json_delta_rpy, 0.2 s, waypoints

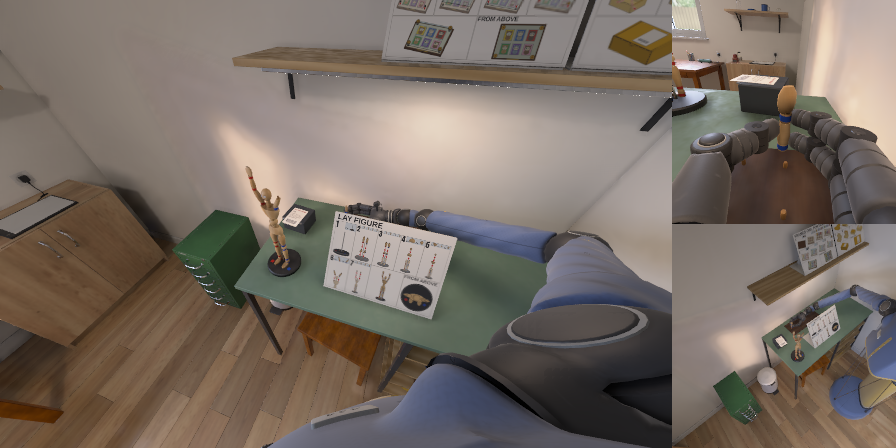R 846 -390 77, 61 77 -18, 78 -62 -1, 8, tips 0 -15 176, 15 15 178, -15 16 178. Base. Head -22 44. Camera 132 -41 780, 67 -27 -69, -38 -93 0

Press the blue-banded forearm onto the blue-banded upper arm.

{"arm": {"position": {"x": -13.5, "y": 9.3, "z": 48.3}, "rotation": {"roll": 0.1, "pitch": 0.0, "yaw": 7.0}, "grip": 0.00, "thumb": {"thumb_x": 0.0, "thumb_y": 12.0, "thumb_z": -5.0}, "index": {"index_x": 0.0, "index_y": -9.2, "index_z": -3.1}, "middle": {"middle_x": 0.0, "middle_y": -12.0, "middle_z": -4.0}}}
